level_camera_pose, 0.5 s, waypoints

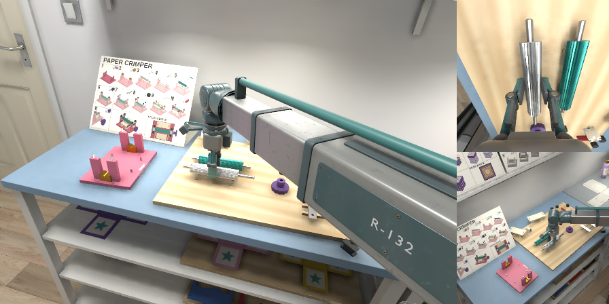R -20 474 680, 0 100 0, 22 -1 98, 31. Base. Camera 529, 3 52 85, 100 -5 0
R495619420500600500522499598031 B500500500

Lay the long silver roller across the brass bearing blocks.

R478605423499600499486500599000
